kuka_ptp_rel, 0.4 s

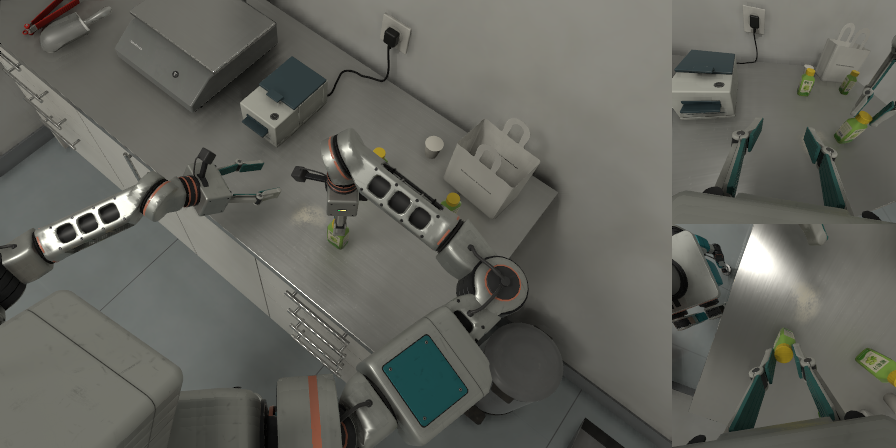R joints 89 59 -80 107 -130 121 102, 512 -363 105, 0 0 -100, 99 -11 0, 30. L joints 68 8 -74 83 -134 45 -2, 631 -202 103, 38 -79 -48, -90 -44 -1, 71. Torso joints 315. Camera -13 -268 1175, 44 -7 -90, -9 -100 4

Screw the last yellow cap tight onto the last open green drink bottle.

R: PTP_REL {A1 2.97, A2 -1.19, A3 -1.47, A4 -0.04, A5 1.31, A6 0.95, A7 -10.37}
R: GRIP(19.0)
L: PTP_REL {A1 -1.76, A2 0.02, A3 -1.51, A4 7.69, A5 -4.32, A6 2.05, A7 3.20}
L: GRIP(74.2)
